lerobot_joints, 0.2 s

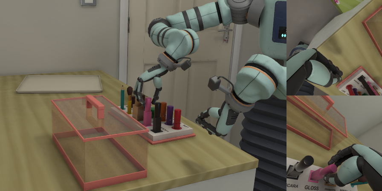R joints 51 59 -54 115 76 -122 143, 488 -268 900, -1 0 -100, 75 -66 0, 20, tips 12 23 105, 20 54 106, 5 57 105. L joints 56 13 -23 64 103 -109 151, 540 -35 916, -18 -95 -25, -2 -25 97, 0, tips 10 -34 104, 18 -38 104, 3 -42 105. Torso joints 263. Base. Camera 1196 425 1195, -68 -68 -27, -72 70 4
{"right_j1.pos": 51.3, "right_j2.pos": 58.7, "right_j3.pos": -53.7, "right_j4.pos": 115.3, "right_j5.pos": 76.2, "right_j6.pos": -122.4, "right_j7.pos": 143.1, "right_grip.pos": 24, "right_thumb_x.pos": 11.7, "right_thumb_y.pos": 23.2, "right_thumb_z.pos": 104.6, "right_index_x.pos": 20.5, "right_index_y.pos": 54.3, "right_index_z.pos": 105.7, "right_middle_x.pos": 5.3, "right_middle_y.pos": 56.6, "right_middle_z.pos": 105.4, "left_j1.pos": 56.3, "left_j2.pos": 12.7, "left_j3.pos": -23.4, "left_j4.pos": 64.3, "left_j5.pos": 103.0, "left_j6.pos": -108.7, "left_j7.pos": 151.1, "left_grip.pos": 0, "left_thumb_x.pos": 9.9, "left_thumb_y.pos": -33.5, "left_thumb_z.pos": 103.7, "left_index_x.pos": 18.3, "left_index_y.pos": -38.4, "left_index_z.pos": 104.2, "left_middle_x.pos": 3.2, "left_middle_y.pos": -41.6, "left_middle_z.pos": 105.3, "t1.pos": 262.7, "forward.pos": 0.0, "left.pos": 0.0, "turn_left.pos": 0.0}

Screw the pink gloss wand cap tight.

{"right_j1.pos": 46.2, "right_j2.pos": 65.1, "right_j3.pos": -50.3, "right_j4.pos": 118.8, "right_j5.pos": 64.5, "right_j6.pos": -97.9, "right_j7.pos": 110.5, "right_grip.pos": 35, "right_thumb_x.pos": 12.7, "right_thumb_y.pos": 19.2, "right_thumb_z.pos": 104.6, "right_index_x.pos": 20.4, "right_index_y.pos": 60.0, "right_index_z.pos": 105.5, "right_middle_x.pos": 5.2, "right_middle_y.pos": 59.6, "right_middle_z.pos": 105.4, "left_j1.pos": 56.3, "left_j2.pos": 12.7, "left_j3.pos": -23.4, "left_j4.pos": 64.3, "left_j5.pos": 103.0, "left_j6.pos": -108.7, "left_j7.pos": 151.1, "left_grip.pos": 0, "left_thumb_x.pos": 11.0, "left_thumb_y.pos": -36.4, "left_thumb_z.pos": 102.8, "left_index_x.pos": 18.0, "left_index_y.pos": -40.4, "left_index_z.pos": 104.2, "left_middle_x.pos": 3.4, "left_middle_y.pos": -40.8, "left_middle_z.pos": 104.4, "t1.pos": 262.7, "forward.pos": 0.0, "left.pos": 0.0, "turn_left.pos": 0.0}
